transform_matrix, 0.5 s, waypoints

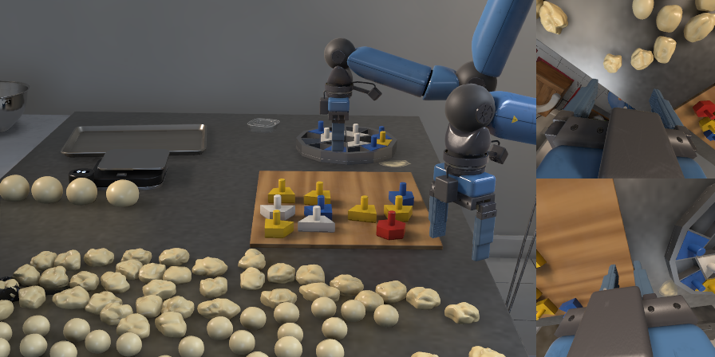R 395 -482 85, 0 0 -100, -54 -84 0, 30. L 591 178 122, 0 0 -100, 0 -100 0, 94. Base. Camera 1429 1078 644, -45 -83 -33, -88 47 0
right matrix: 0.839 -0.544 -0.004 0.395 -0.544 -0.839 0.000 -0.482 -0.004 0.003 -1.000 0.085; gripper: 0.030
left matrix: 1.000 0.000 0.000 0.591 0.000 -1.000 0.001 0.178 0.000 -0.001 -1.000 0.122; gripper: 0.094
base: 0.000 0.000 0.000

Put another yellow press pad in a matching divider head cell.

right matrix: 0.839 -0.544 0.000 0.535 -0.544 -0.839 0.004 -0.334 -0.002 -0.004 -1.000 0.081
left matrix: 1.000 0.000 0.000 0.591 0.000 -1.000 0.000 0.178 0.000 0.000 -1.000 0.122
